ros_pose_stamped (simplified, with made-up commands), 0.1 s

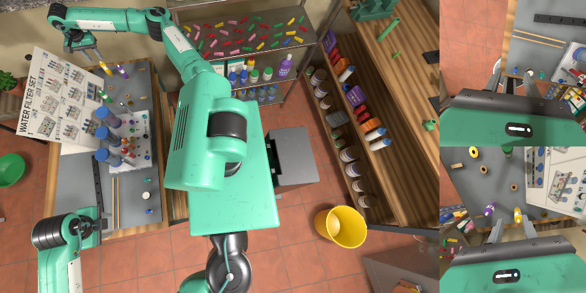R 611 -647 1084, -1 0 -100, 100 9 -1, 42. L 465 118 1130, 0 0 -100, 11 -99 0, 50. Base. Camera 73 113 1836, -2 -31 -95, -99 10 -1
right_pose: {position: {x: 0.6109, y: -0.6467, z: 1.0839}, orientation: {x: -0.676, y: -0.737, z: 0.005, w: 0.003}}
right_gripper: {position: 0.0416}
left_pose: {position: {x: 0.4650, y: 0.1177, z: 1.1296}, orientation: {x: -0.999, y: -0.054, z: 0.001, w: 0.001}}
left_gripper: {position: 0.0498}
base: {forward: 0.0000, left: 0.0000, turn_left: 0.000}

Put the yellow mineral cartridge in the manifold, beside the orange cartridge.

right_pose: {position: {x: 0.6218, y: -0.6759, z: 1.0631}, orientation: {x: -0.679, y: -0.734, z: 0.005, w: -0.001}}
left_pose: {position: {x: 0.4651, y: 0.1178, z: 1.1298}, orientation: {x: -0.999, y: -0.054, z: 0.002, w: 0.000}}
